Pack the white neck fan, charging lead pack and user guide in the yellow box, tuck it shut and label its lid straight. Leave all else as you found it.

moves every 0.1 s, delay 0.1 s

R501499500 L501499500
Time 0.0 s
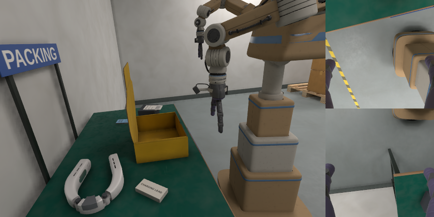C521 R568535607500600500494500400126t500426646i500574647e613441628 L548576410500600500506500600126t500575646i500426647e590485386

R505497507501502501500
R511493519502506503500
R519489535502511505500 L502498501
R525488548503516506500
R532494550501519507500e549516527
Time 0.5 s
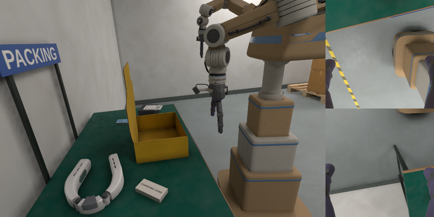C521 R574532621494600503479502402126t500426646i500574647e626443636 L548576410500600500506500600126t500575646i500426647e590485386

R537502543498521507500e554521525
R539510532495520506500e554530522
R532521511491516505500e543532515
R525529492489512504500e531525508
R519533479487509504500e525516504
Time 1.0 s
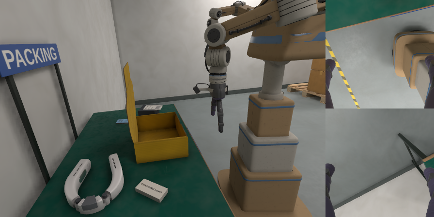C521 R589540632483598494451486414126t500426646i500574647e652458647 L548576410500600500506500600126t500575646i500426647e590486386

R508535464485505504500
R496535453484501503500
R485532448486498502500
R478529446488495502500
R474524445492493501500
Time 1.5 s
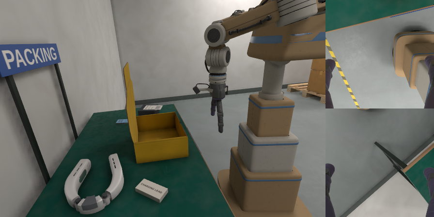C521 R585558608479593469451463421126t500426646i500574647e648478650 L548576410500600500506500600126t500575646i500426647e590485386

R473520445496490500500e451576485
R475513450503485498500e436551476
R478509454509481497500e427521472
R482504465515480496500e426490473
R487499480519481496500e433466474
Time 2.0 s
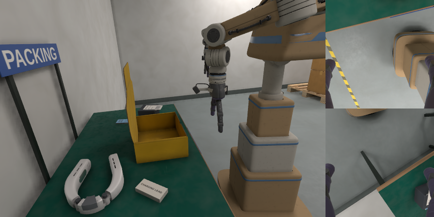C521 R573566583492596472473470408126t500426646i500574647e617498638 L548576410500600500506500600126t500575646i500426647e590485386

R491495493520483496500e441458471
R493493501519487497500e455461472 L502498500
R493492506516491499500e465467474
R496493506510495500500e481479484
hold
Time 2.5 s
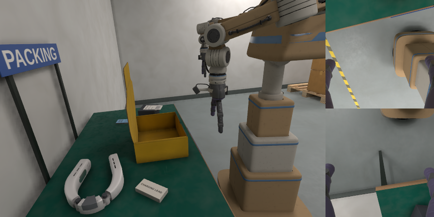C521 R569563583499600500493500400126t500426646i500574647e597481626 L548577410500600500506500600126t500575646i500426647e590486386

hold
hold
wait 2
R502499500
R503498500
hold
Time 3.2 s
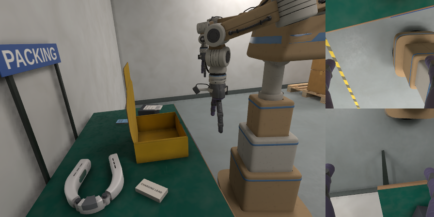C521 R569563583499600500494500400126t500426646i500574647e597480626 L548576410500600500506500600126t500575646i500426647e590486386

hold
hold
L499502487500494500500e498497501
L496505472500486499500e500497500
L494508460499477499500
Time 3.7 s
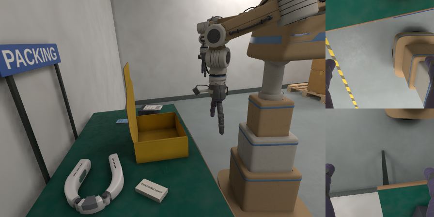C521 R569563584499600500494500400126t500426646i500574647e597480626 L547578405501600500496500600126t500575646i500426647e591485386

L494510456499471499500
L496511453499468500500
L498511454499468501500
L501510460499474502500
L502507470499483502500
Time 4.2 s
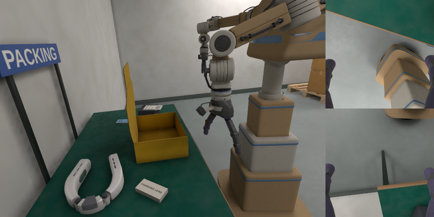C521 R569563583499600500494500400126t500426646i500574647e597480626 L545584381502600501447500585126t500575646i500426647e592489385

L502503483499491502500
hold
L501498500
L501498501
hold
hold
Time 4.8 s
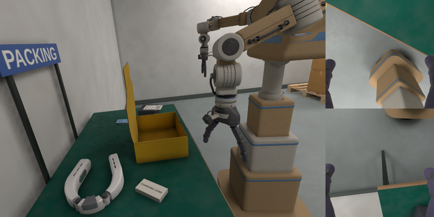C521 R569563583499600500494500400126t500426646i500574647e597480626 L545585377500600500440500580126t500575646i500426647e592490385

hold
L502498502
L503497502
L503496502
hold
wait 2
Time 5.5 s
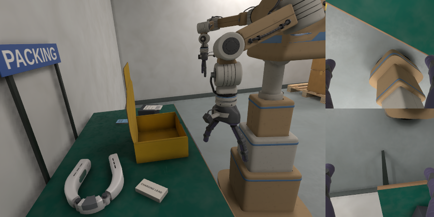C521 R569563583499600500494500400126t500426646i500574647e597480626 L545585377500600500440500580126t500575646i500426647e593490384

B501503499
B504509495
B509518489
B513528484
L500501498 B517538479
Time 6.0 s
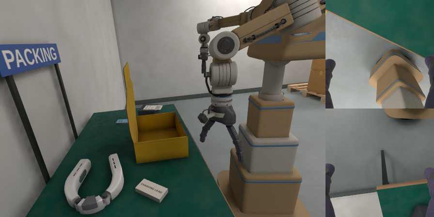C521 R568563580499600500491500400126t500426646i500574647e596480620 L538584374500600500442500582126t500575646i500426647e585490380

B521545475
B525551471
B528557468
B529560466
B531563464
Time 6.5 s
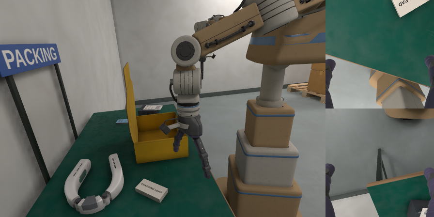C521 R561563561499600500480500402126t500426646i500574647e594480599 L509585360500600500452500587126t500575646i500426647e557490361

B530562465
B530563465
B529560466
B527556468
B525551471
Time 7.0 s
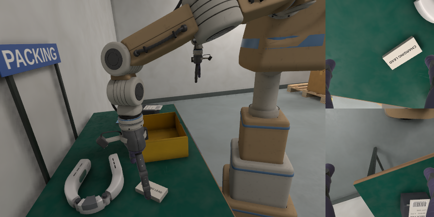C521 R550563542499600501468500405126t500426646i500574647e588480576 L473585348500600500463500593126t500575646i500426647e521490344

B521544475
B517537479
B513527485
B509519489
B504509495
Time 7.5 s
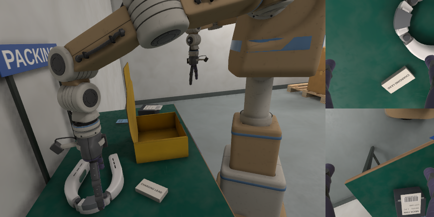C521 R543563532499600501461500408126t500426646i500574647e584480564 L453585344500600500469500595126t500575646i500426647e501489336

hold
hold
hold
hold
hold
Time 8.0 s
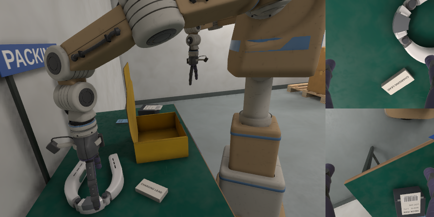C521 R543563532499600501461500408126t500426646i500574647e583480563 L453585344500600500470500595126t500575646i500426647e500490336

hold
hold
hold
R502503500e498505499 L502502501e498506504
R501511500e498513499 L502510501e498514504
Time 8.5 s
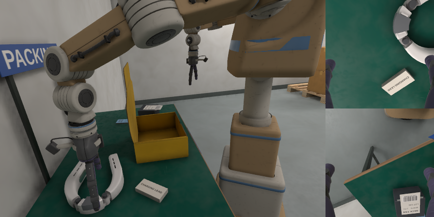C521 R543563532499600501461500408126t500426646i500574647e583481563 L453586344500600500470500595126t500575646i500426647e500490336

R501518500e498520499 L502517500e499521504
R501519500e499520499 L501519500e499522504
R502516501e499518500 L502516500e499520502
R502509501e499512500 L502508501e499513502
Le499506503
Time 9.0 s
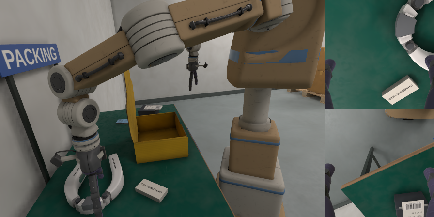C521 R543572532499600501461500408126t500426646i500574647e583490563 L453595344500600500470500595126t500575646i500426647e500500336

hold
hold
hold
L501498509500493500500t500498500i500503500
L501498518500485500500t500488500i500512500
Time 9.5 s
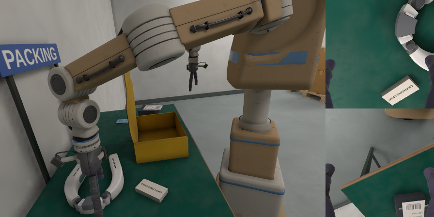C521 R543572532499600501461500408126t500426646i500574647e583490563 L453594346500600500466500594126t500574646i500427647e500500336

L500499525500477500500t500488500i500512500
L500499528500472500500t500489500i500511500
L500499529500469500500t500493500i500511500
L501499527500470500500t500494500i500511500
L501499525500475500500t500495500i500511500
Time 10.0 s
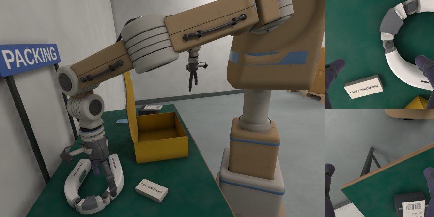C521 R543572532499600501461500408126t500426646i500574647e583490563 L452595359500600500426500567096t500558647i500445647e498503343

L501499521500482500500t500494500i500511500
L501499512500490501500t500493500i500511500
Lt500492500i500511500
L502498500500500500500t500492500i500505500
Lt500492500i500505500
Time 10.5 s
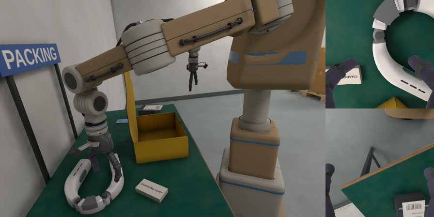C521 R543572532499600501461500408126t500426646i500574647e583490563 L451595365500600500415500553071t500548646i500460647e497504347

Lt500492500
Lt500492500
Lt500498500i500509499
L502501500t500497500i500501500
L502513500
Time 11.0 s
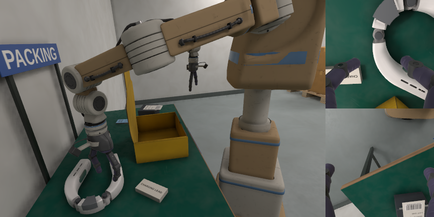C521 R543572532499600501461500408126t500426646i500574647e583490563 L451595365500600500416500554057t500539646i500465647e497504347

L502525500
L502529500i500498500
L502526500
L502522500
L502518500
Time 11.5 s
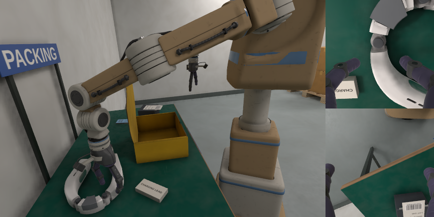C521 R543572532499600501461500408126t500426646i500574647e583490563 L451609365501600500416500554058t500537646i500463647e497512356

L502511500
hold
hold
hold
hold
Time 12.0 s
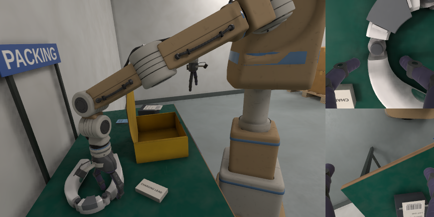C521 R543572532499600501461500408126t500426646i500574647e583490563 L451613365500600500416500554058t500537646i500463647e497514360

hold
L504497499
hold
hold
hold
Lt500495500i500505500
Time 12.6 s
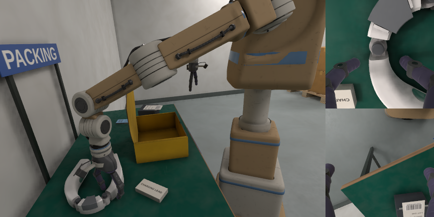C521 R543572532499600501461500408126t500426646i500574647e583490563 L451612365500600500416500554058t500537646i500463647e497514359

hold
Lt500494500i500505500
Lt500494500i500505500
Lt500494500i500505500
Lt500494500i500506500
Lt500494500i500506500
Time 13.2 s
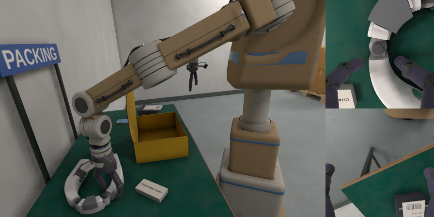C521 R543572532499600501461500408126t500426646i500574647e583490563 L451612365500600500416500554041t500528647i500470647e497514359

Lt500494500i500506500
Lt500494500i500506500
Lt500494500i500506500
Lt500499500i500506500
Lt500500499i500506500
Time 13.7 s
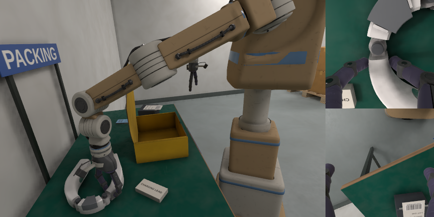C521 R543572532499600501461500408126t500426646i500574647e583490563 L451612365500600500416500554026t500521647i500479647e497514359

Lt500492497i500508497
Lt500480492i500522490
Lt500470487i500535481
Lt500470485i500538478
L504493500
L504485500
L503474500t500472486
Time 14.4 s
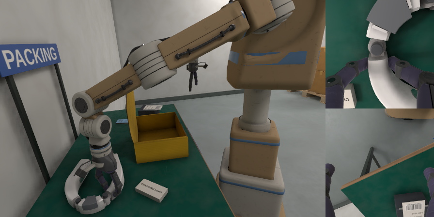C521 R543572532499600501461500408126t500426646i500574647e583490563 L451612365500600500415500553021t500519646i500481646e497514358

L502463500
L508460494
L518463483501500499500t500470485i500536481
L530471472
L538477465501500498500
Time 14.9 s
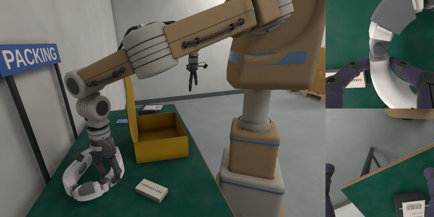C521 R543572532499600501461500408126t500426646i500574647e583490563 L456595360501600499416501554021t500520647i500482645e501503337

L544481463501500498500e527483450
L546483465501501497500e529483456
L547484469e532485460
L549483472502501498500e534484463
L552482478
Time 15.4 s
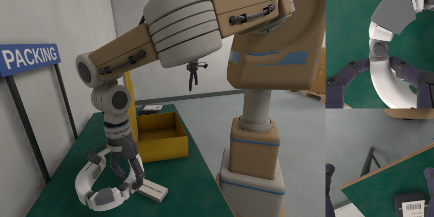C521 R543572532499600501461500408126t500426646i500574647e583490563 L476587344504600499416504555021t500520647i500482645e514496317

L555481485501500498500
L554481497501501498500
L552480512
L545481528
L536484541501501499500
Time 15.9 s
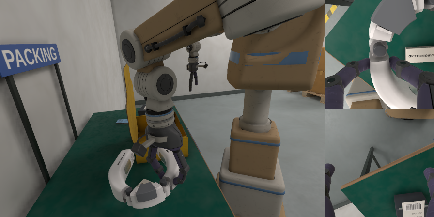C521 R543572532499600501461500408126t500426646i500574647e583490563 L503578340506600500417505556021t500520647i500482645e531488304

L527488548
Re499500501 L517491548e462505526
L512492545502501499500e459497531
Re499501500 L507493538e464483532
Re500501500 L506496529e470469531
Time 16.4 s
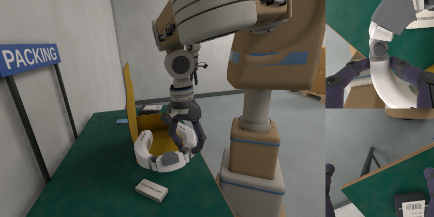C521 R543572532499600501461500408126t500426646i500574647e583490563 L516572364507600500418505557021t500520647i500482645e513488316

L503497521e476455532
L501496515e483458532
L500495515501500501500t500469484i500535482e487471530
L501496519
L501497530501501501500e483499533
